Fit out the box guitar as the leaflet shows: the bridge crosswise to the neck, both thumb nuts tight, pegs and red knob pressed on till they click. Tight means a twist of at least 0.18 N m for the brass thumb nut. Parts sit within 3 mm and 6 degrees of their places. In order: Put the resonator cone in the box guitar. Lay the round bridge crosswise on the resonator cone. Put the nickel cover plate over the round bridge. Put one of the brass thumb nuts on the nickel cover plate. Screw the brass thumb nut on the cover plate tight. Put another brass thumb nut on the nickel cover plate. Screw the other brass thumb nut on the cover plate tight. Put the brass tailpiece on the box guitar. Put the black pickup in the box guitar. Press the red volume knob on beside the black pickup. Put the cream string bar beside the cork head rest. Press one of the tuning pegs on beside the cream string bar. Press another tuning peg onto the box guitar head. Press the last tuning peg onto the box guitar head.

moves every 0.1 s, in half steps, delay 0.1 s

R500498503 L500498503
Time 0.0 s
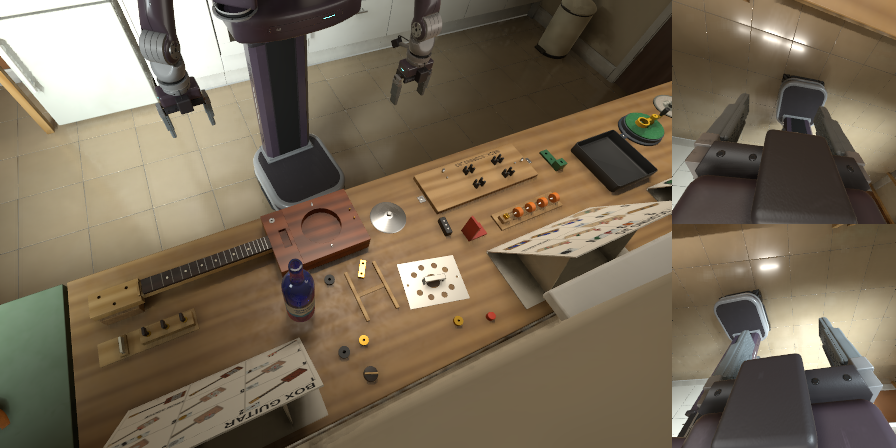C559 R414677428500600501412500452094e423561464 L569690482501600499412500452094e552571508

E490510
E467534
E439562
E422580
E427576
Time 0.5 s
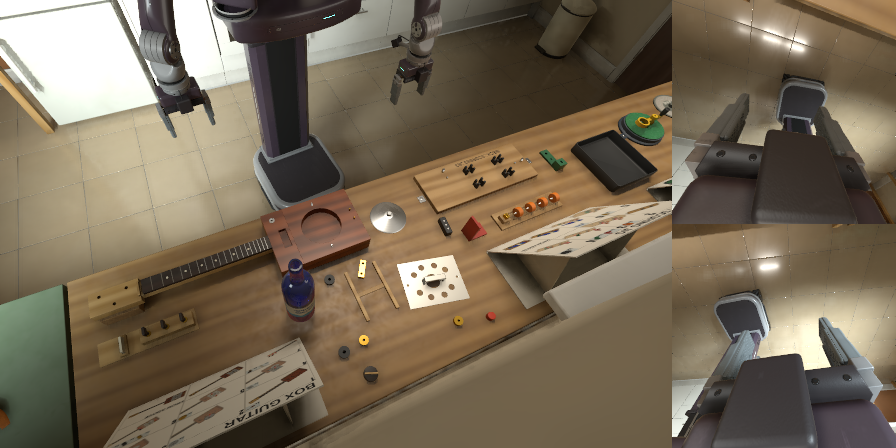C559 R414677428500600501412500452094e423561464 L569690482501600500412500452094e552570508

E451551
hold
hold
hold
hold
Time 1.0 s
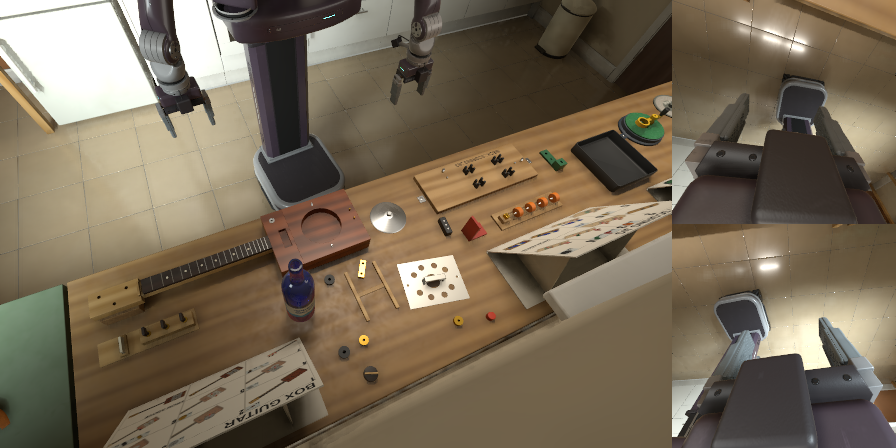C559 R414677428500600501412500452094e423561464 L569690482501600500412500452094e552570508

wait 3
R501502503
R501510503e500512500 Le497504505
R499518502e500522500 Le493506510
R499526502e501530503 L499496502e491508514
R499530502e500534500 Le490508515
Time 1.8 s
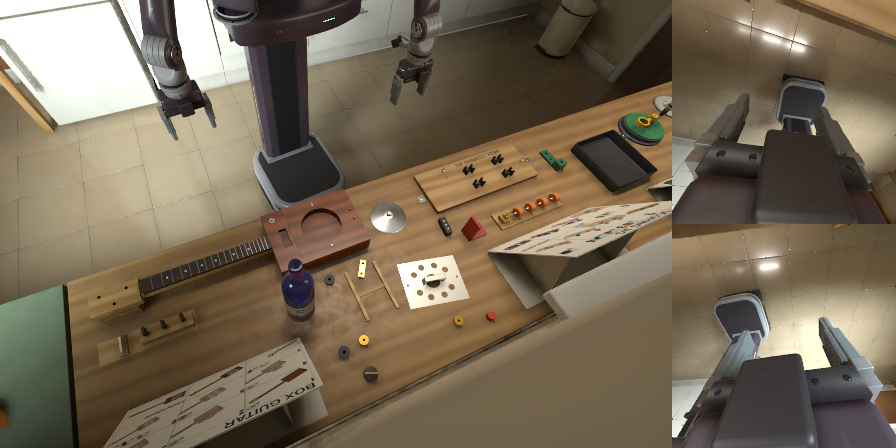C559 R414680428500600501412500452094e423563464 L569691482501600499412500452094e551571509

R501534503e500536500 Le490512517
R501538503e501538498 Le490514517
R501540503e501540498 L501500503e490516517
R501538503e500540500 Le490516517
R501534503e502538501 Le490516517
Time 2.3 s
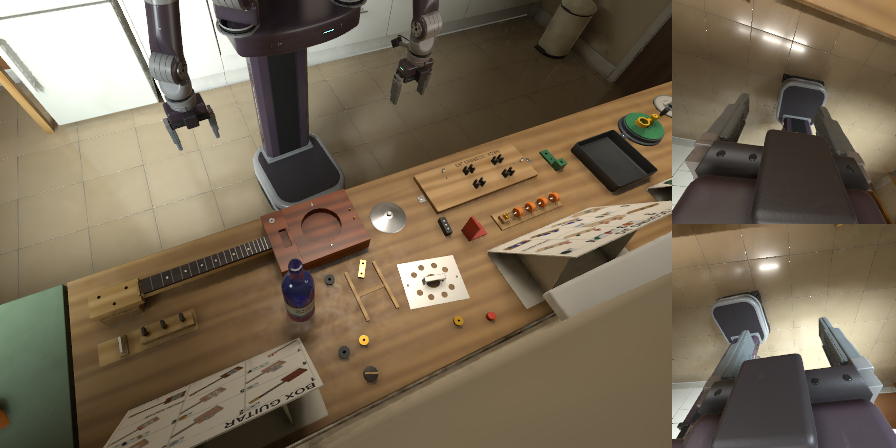C559 R414691428500600501412500452094e423573464 L569690482501600499412500452094e548574513

R499530502e501534503 Le490516515
R499524502e500528500 L502500501e492514512
R501516503e500520500 Le494512508
R501508503
L499500502
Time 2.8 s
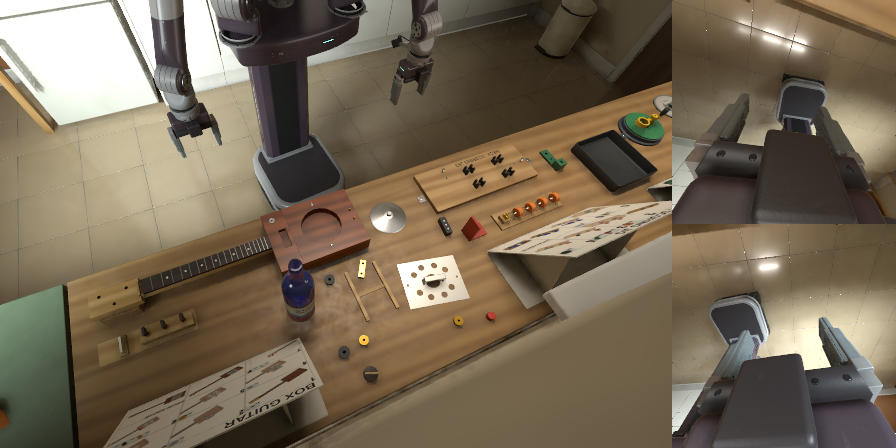C559 R414697428500600501412500452094e423581464 L569690482501600499412500452094e546577517

hold
hold
hold
R490490522500510500500 L493522497500502500460
R477480544500524500500 L486544493500502500460
R470472559498536499500 L480558491500504500460
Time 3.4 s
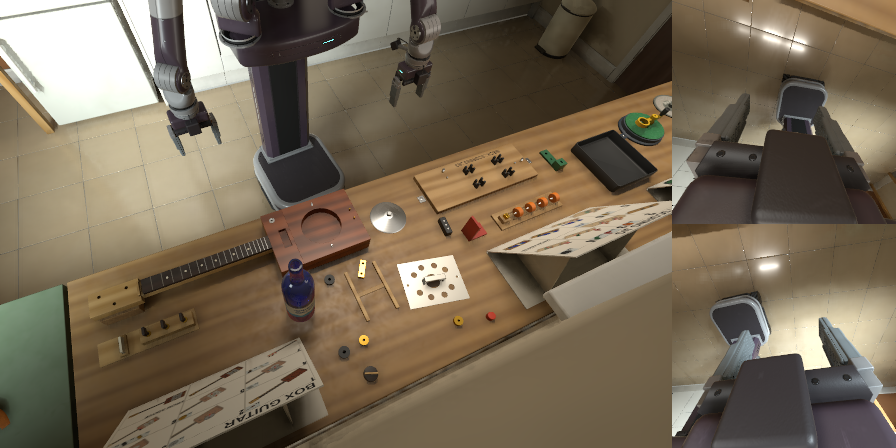C559 R412696430500600501410500457094e423580465 L568694481501600500412500453076e546578516

R469472560497542501500 L478560490499506502483
R471474555499536502500 L480556491
R476480546502526501500 L484546492
R484488528500514500500 L489528495500502500500
hold
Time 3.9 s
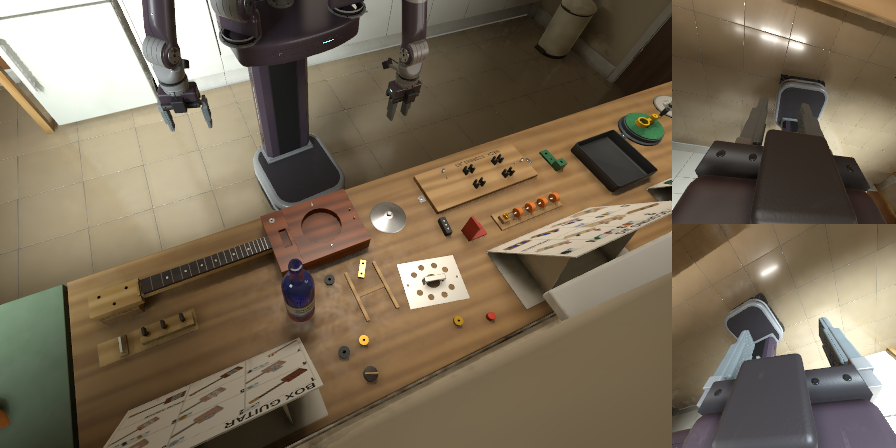C559 R405690443500600500401500485094e420573476 L563708478500600500410500456044e547588507

hold
R501498503502500501500
hold
hold
R499498502
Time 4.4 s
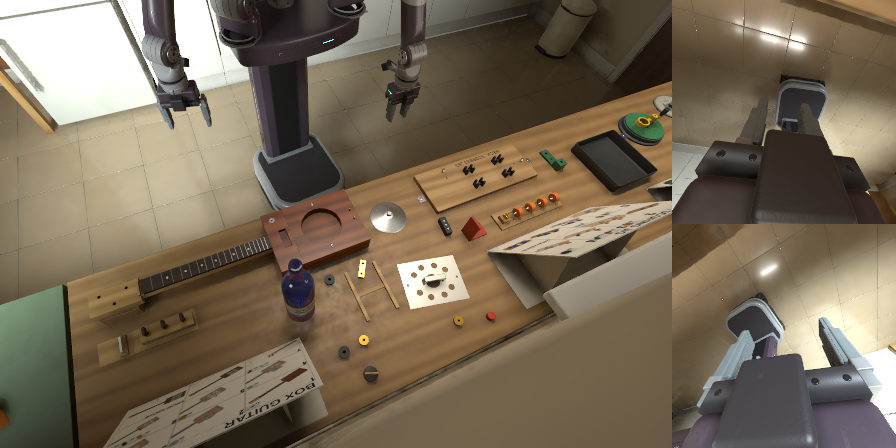C559 R405690444500600500401500485094e420573477 L563708478500600500410500456044e547589506

hold
R499496502 L500498504
R498496504
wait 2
R501498503
hold
B502499500
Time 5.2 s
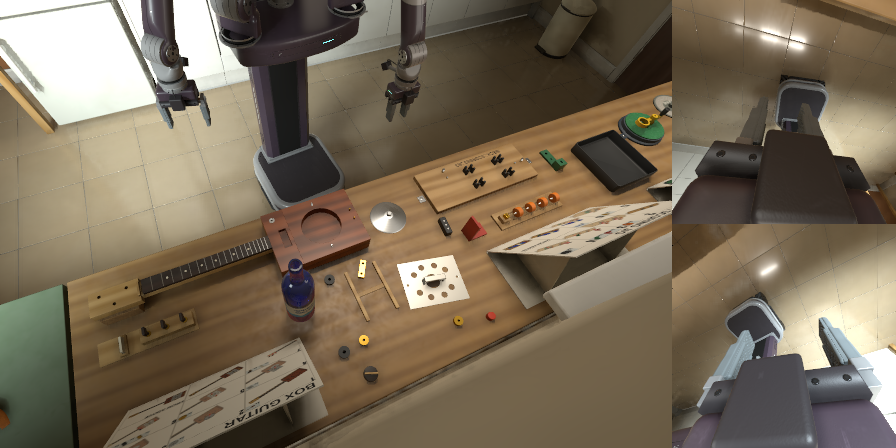C559 R405690444500600500401500485094e420573478 L563708478500600500410500456044e547589507

L501498503 B510495498
B520489496
B531484494
B540479493
L500502496500500500500 B548475491
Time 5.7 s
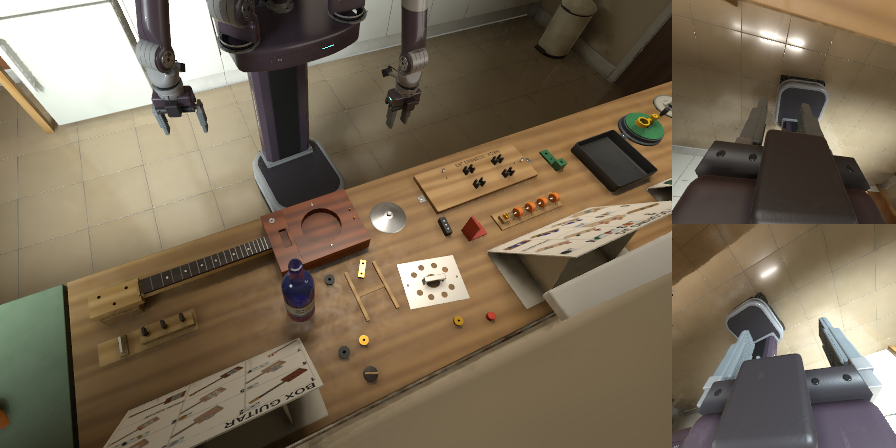C559 R404690435500600500401500487094e419573470 L562707467500600500410500457044e547589498

B555471490
B558469490
L500498500 B561468489
B560468489
B559469489
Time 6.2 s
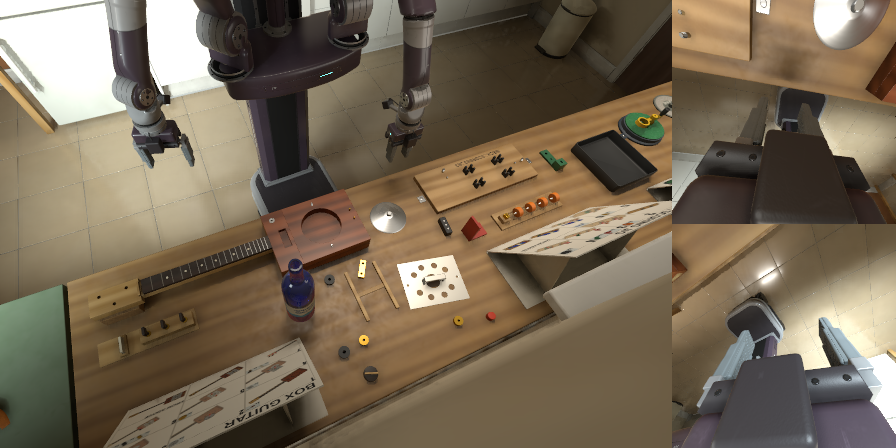C559 R400690404500600500400500490094e417573440 L559708430500600500408500461044e545589463

B554471490
B548475491
B540479493
B531484495
B519490497
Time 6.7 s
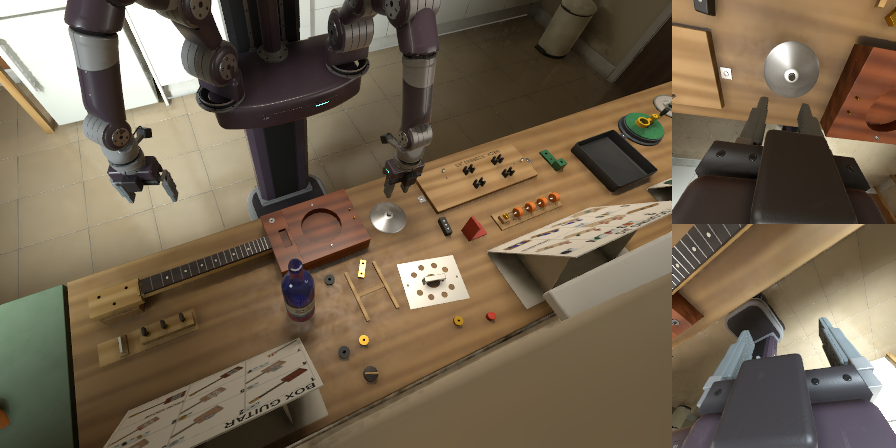C559 R395690377500600500400500493094e413573412 L555708398500600500407500464044e542589431

B509495498
hold
hold
hold
hold
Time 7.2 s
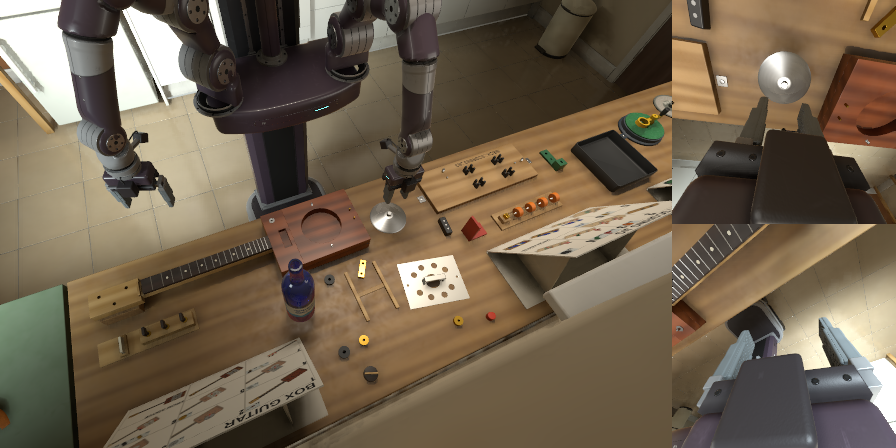C559 R394690375500600500400500494094e412573407 L554707395500600500407500464044e542589425

R501500498 L500522500
L500542504
L500550506
L500542504500500500500
L500532504
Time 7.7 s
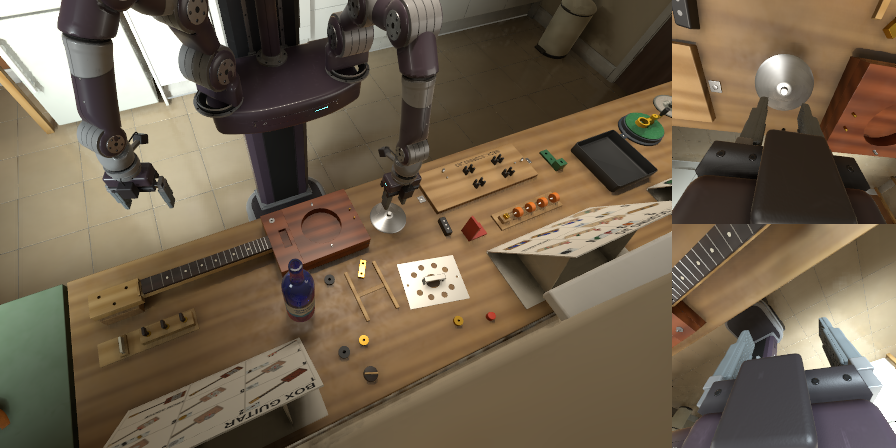C559 R394690374500600500400500494094e412573406 L554716395500600500407500464044e543594421

L501522503
L499512502
hold
L501500503
hold
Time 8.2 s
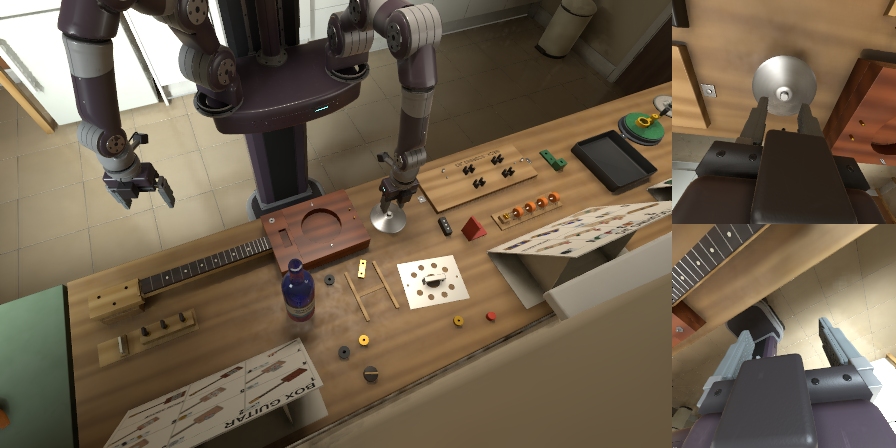C559 R394690374500600500400500494094e412573406 L554720395500600500407500464044e544599419

hold
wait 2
L500522500
L498544499
L500546500
L502532501
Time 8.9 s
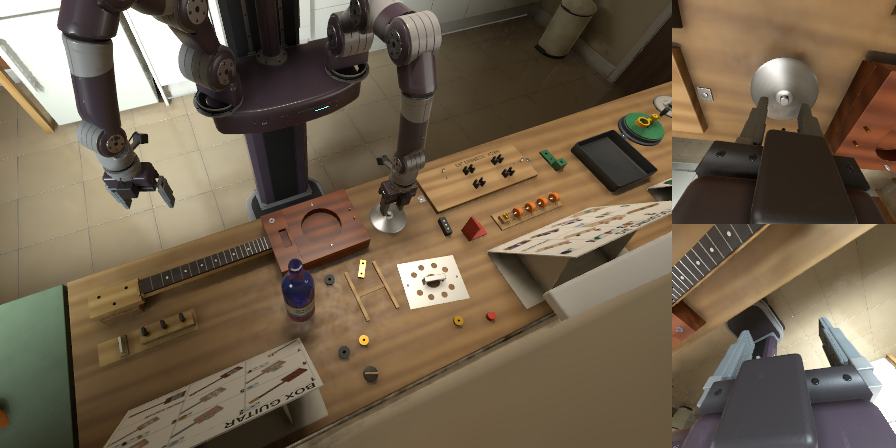C559 R394690374500600500400500494094e412573406 L554725395500600500407500464044e545603417

L501516503499500497500
L499506504
hold
hold
L502498501500500500460
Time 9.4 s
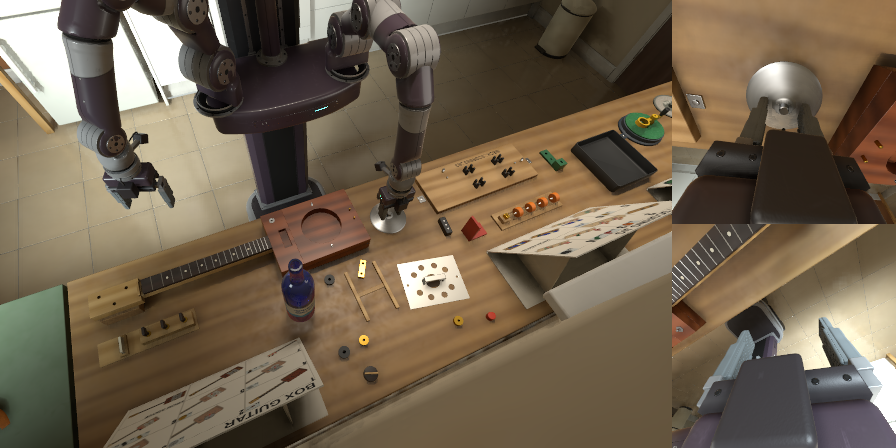C559 R394690374500600500400500494094e412573406 L554730395501600500407501464044e545607415

L502498501500500500460
L501498503500500500467
hold
hold
hold
L499472502
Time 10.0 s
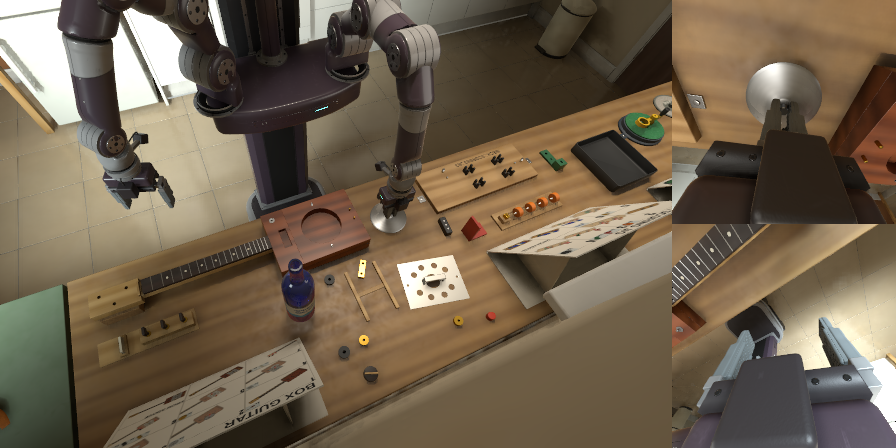C559 R394690374500600500400500494094e412573406 L555730395501600500407501464012e545607415

L497442501
L488416498
L474404495
L447410487499498502500
L420428479501498503500
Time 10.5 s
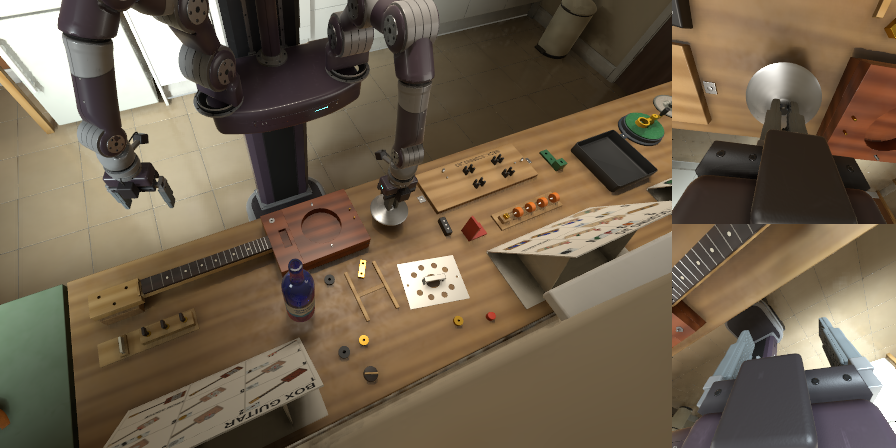C559 R394690374500600500400500494094e412573406 L552715394501600500407501464012e541594421

L397456472501498503500
L388480468501498503500
L383494469499498502500
L383500469499498502500
L389504471
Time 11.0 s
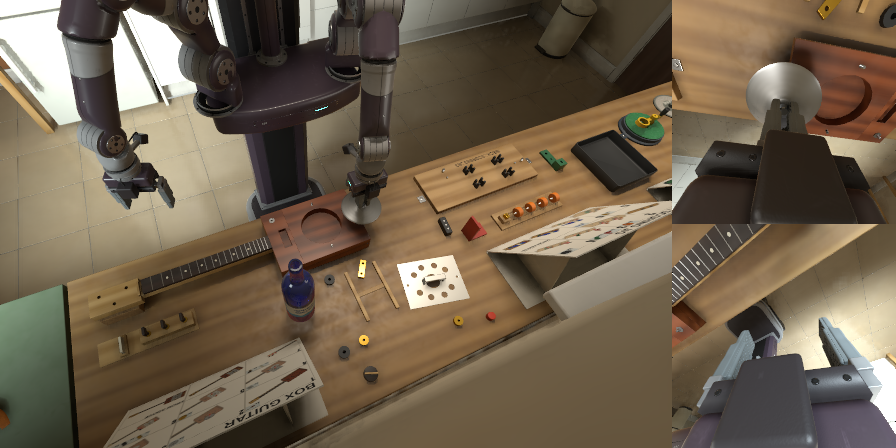C559 R394690374500600500400500494094e412573406 L527704387501600500407501462012e523587421

L401510473499498502500
L419522478
L441530486
L466530494
L486524497
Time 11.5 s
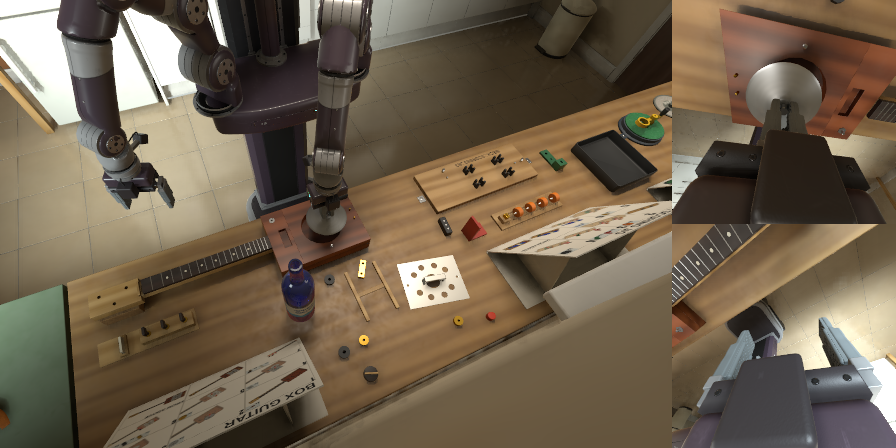C559 R394690374500600500400500494094e412573406 L504709380501600500408501461012e509593417

L497516501
L499508502
hold
hold
hold
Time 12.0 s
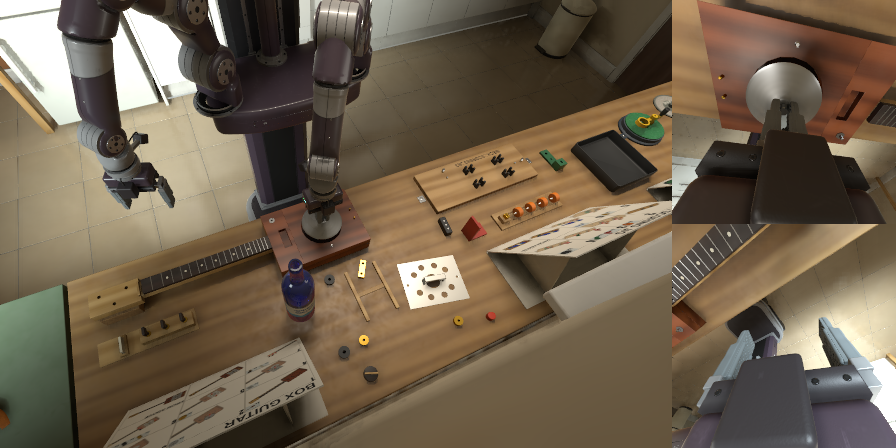C559 R394690374500600500400500494094e412573406 L502713379500600500408500461012e507596415

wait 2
L502500501
L501504498
L500506496
L500508496
L500508500
L499510502
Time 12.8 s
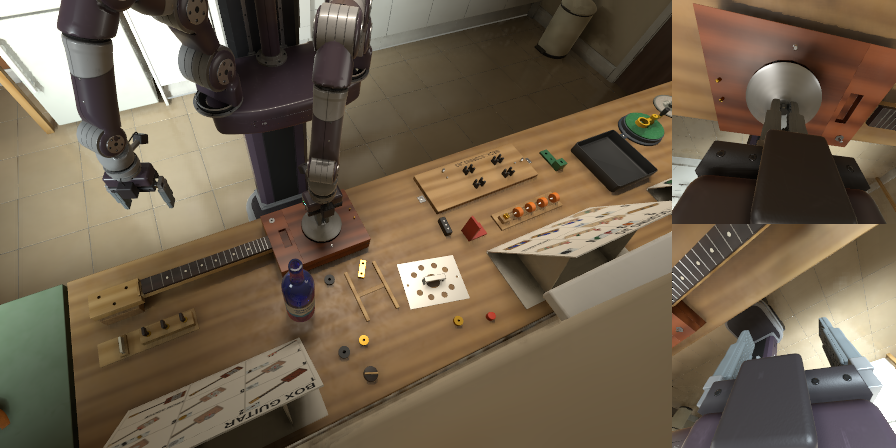C559 R394690374500600500400500494094e412573406 L501714378500600500408500461012e507597414

L501510503
L501510503
L501508503
L501510503
L501510503
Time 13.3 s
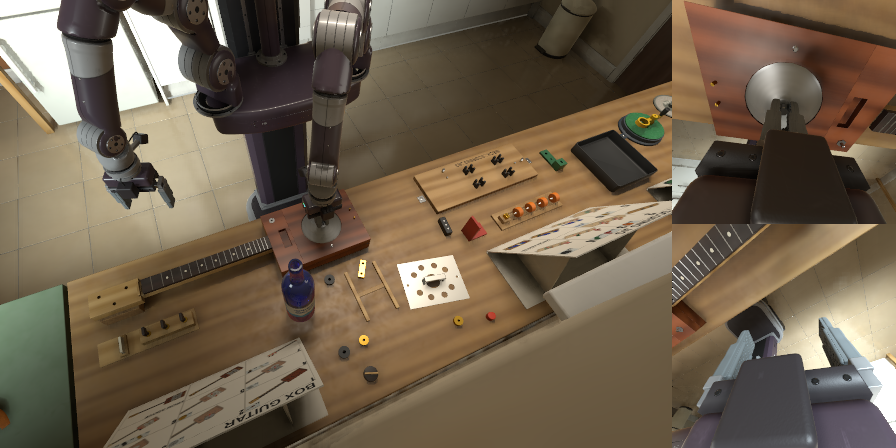C559 R394690374500600500400500494094e412573406 L501717378500600500408500461012e507600413

L501510503
L499508502
L500508500
L502510501
L501510503
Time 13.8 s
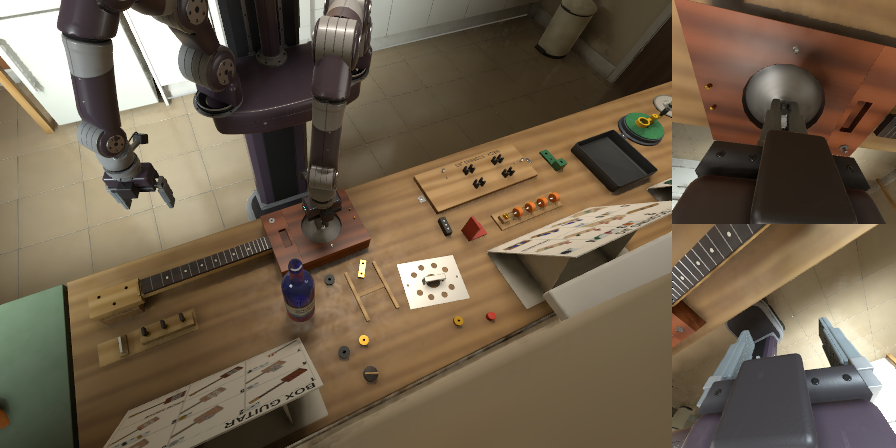C559 R394690374500600500400500494094e412573406 L501720378500600500408500461012e507602412

L501510503
L501506503
L501502503
hold
hold
L501500503499500502521
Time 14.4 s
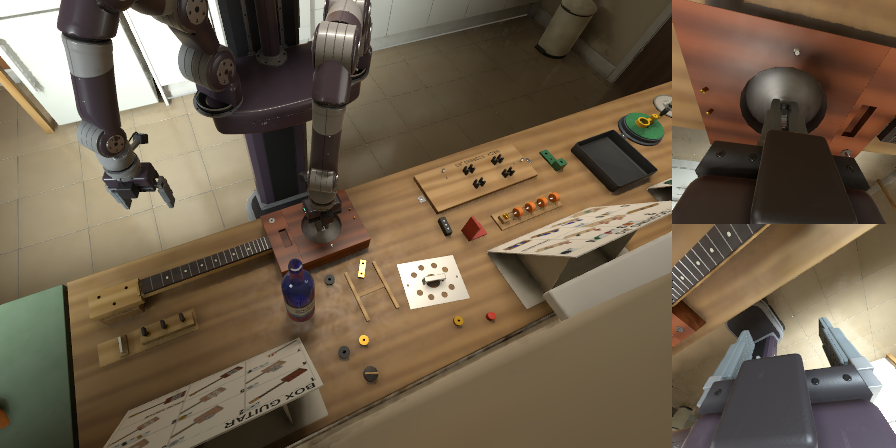C559 R394690374500600500400500494094e412573406 L501722378500600500408500461012e507604411

hold
hold
hold
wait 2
L501476503
L505454504
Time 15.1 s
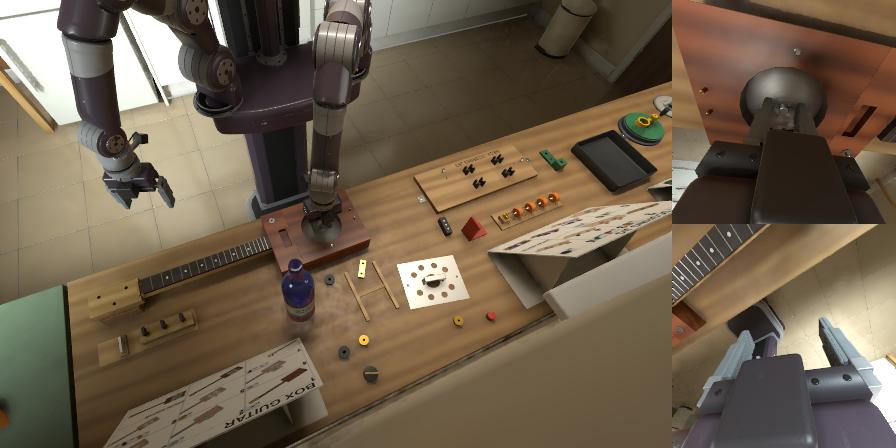C559 R394690374500600500400500494094e412573406 L501723378499600500408499461033e507604411

L521440512
L542442520
L560454527
L570470531
L563484530
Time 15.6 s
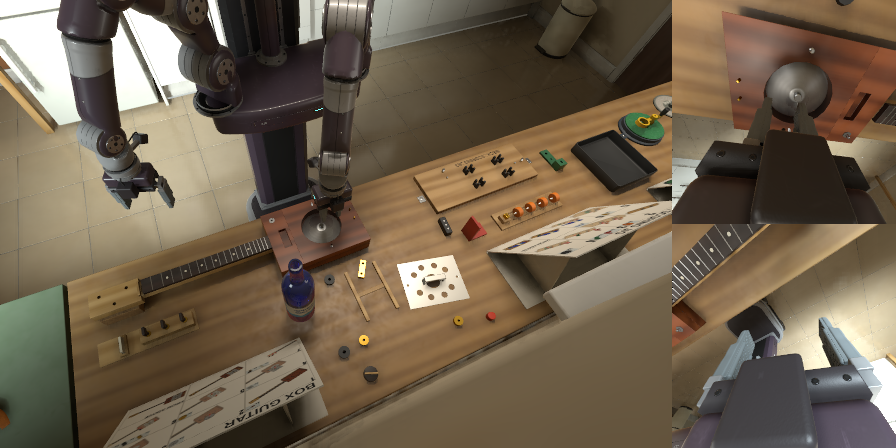C559 R394690374500600500400500494094e412573406 L509710382499600499408499461033e513593417

L552492526
L530498516
L512500507
hold
hold
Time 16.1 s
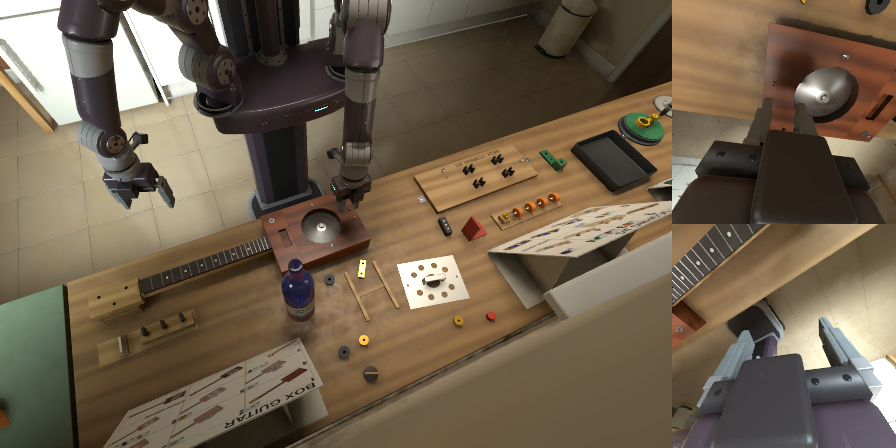C559 R394690374500600500400500494094e412573406 L520708386499600500408499461033e519589419

B501500500
B507497500
B517493500
B530488501
B541484501
